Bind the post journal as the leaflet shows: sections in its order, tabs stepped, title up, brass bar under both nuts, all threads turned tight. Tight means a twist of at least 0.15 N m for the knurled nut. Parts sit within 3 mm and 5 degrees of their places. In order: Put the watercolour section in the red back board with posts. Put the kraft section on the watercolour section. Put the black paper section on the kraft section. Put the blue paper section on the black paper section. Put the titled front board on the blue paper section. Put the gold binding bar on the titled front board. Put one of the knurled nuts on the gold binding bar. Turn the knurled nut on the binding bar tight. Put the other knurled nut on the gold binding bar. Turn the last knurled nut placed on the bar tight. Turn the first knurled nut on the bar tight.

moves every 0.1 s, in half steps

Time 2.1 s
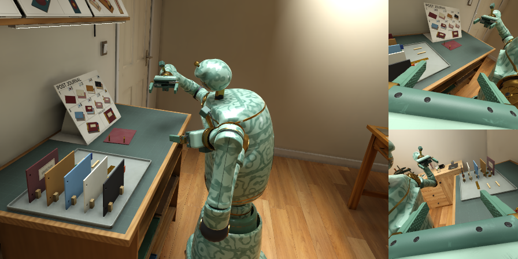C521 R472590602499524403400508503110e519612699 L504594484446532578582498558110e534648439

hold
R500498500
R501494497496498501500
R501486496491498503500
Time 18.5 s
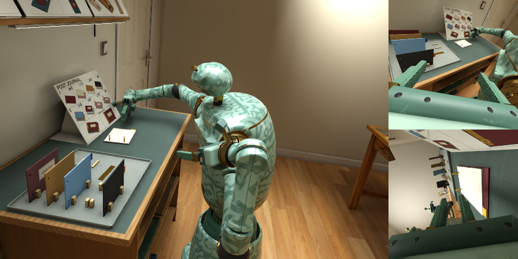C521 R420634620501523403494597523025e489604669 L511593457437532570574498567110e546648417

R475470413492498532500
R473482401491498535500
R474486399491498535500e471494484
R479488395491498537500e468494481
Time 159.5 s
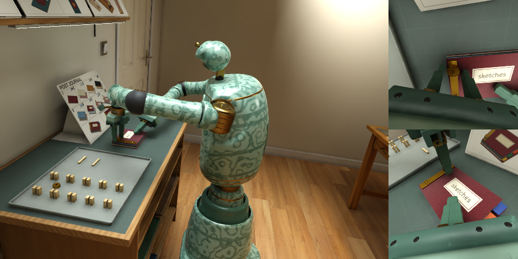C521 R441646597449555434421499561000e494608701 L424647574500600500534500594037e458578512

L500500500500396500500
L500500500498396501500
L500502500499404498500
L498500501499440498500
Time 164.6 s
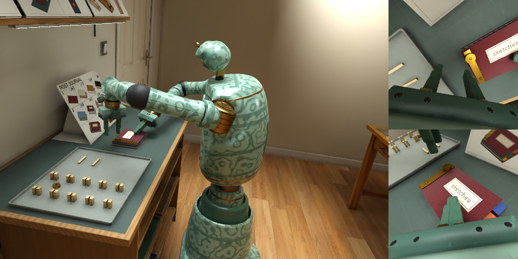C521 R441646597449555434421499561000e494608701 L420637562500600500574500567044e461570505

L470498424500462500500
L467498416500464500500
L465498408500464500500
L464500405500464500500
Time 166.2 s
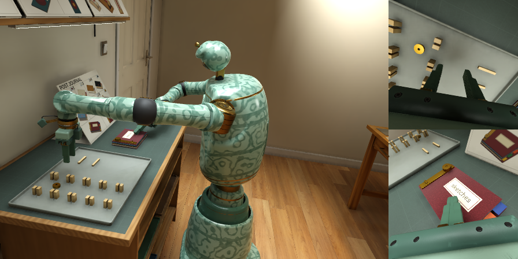C521 R441646597449555434421499561000e494608701 L399637499500600500497500600044e469576482

hold
hold
L498500501
hold
L498500501
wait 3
R501516504
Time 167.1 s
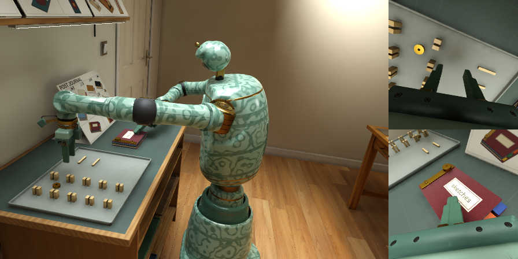C521 R441646597449555434421499561000e494608701 L398637499499600500498500600044e469576483

R503516508 B500503500
R502516512 B500505500
R503516514 B500507500
R503516520 B501509500
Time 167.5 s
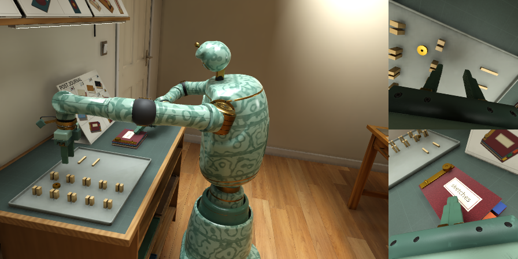C521 R441646598449555434421499561000e495607701 L398637496499600500498500600044e469576481

R503516522 B501511500
R503516527 B500513500
R503516528 L500500500 B500514500
R504516530 B501515500
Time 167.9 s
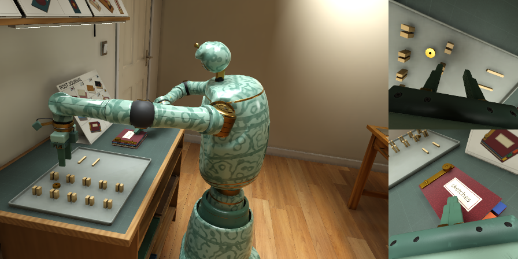C521 R441646597449555434421499561000e499606699 L398637491499600500498500600044e468576475

R505516532 B501516500
R505516532 B501515500
R504516530 B501515500
R504516530 B500515500
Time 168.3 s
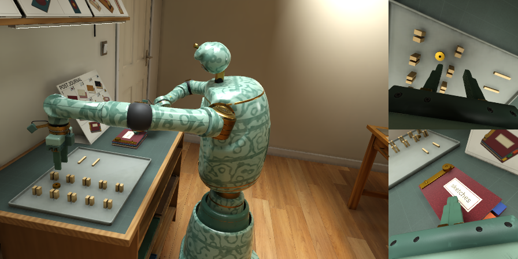C521 R441646597449555434421499561000e503603696 L397637485499600500498500600044e467576469

R503516528 B500513500
R505516526 B501512500
R501516523 B501511500
R502516518e506488504 B500508500
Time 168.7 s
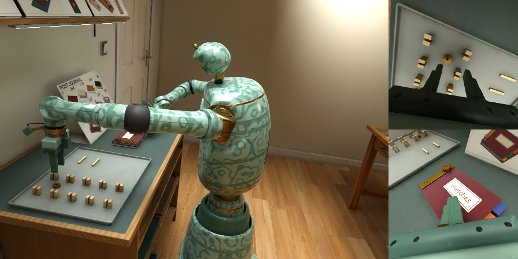C521 R441646597449555434421499561000e507601693 L396637479499600500498500600044e467576463

R503516514 B500506500
R503516509 B500504500
hold
R501516504
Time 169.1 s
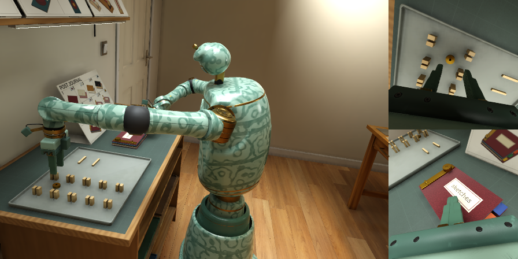C521 R441646597449555434421499561000e508600692 L396637478499600500498500600044e467576461

R501516504
hold
hold
L498528494
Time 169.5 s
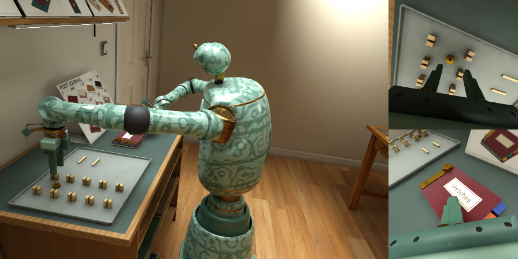C521 R441646597449555434421499561000e508600692 L396637478499600500498500600044e467576461

L496556489
L496562489
L497554492
L499544496500500500500
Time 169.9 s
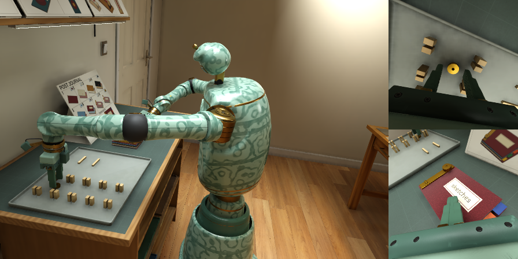C521 R441646597449555434421499561000e508600692 L396650475500600500498500600044e466582461

L497534499
L498518501
hold
hold
L500504500500500500460
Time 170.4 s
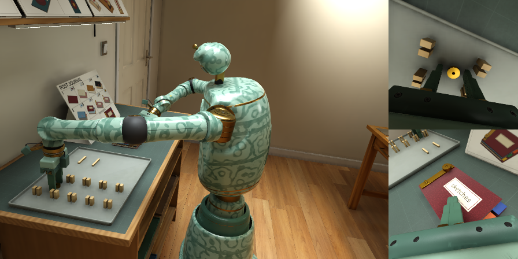C521 R441646597449555434421499561000e508600692 L396653475500600500498500600044e465585462

L500504500500500500460
L500504500502500499460
L498504501502500499477
hold
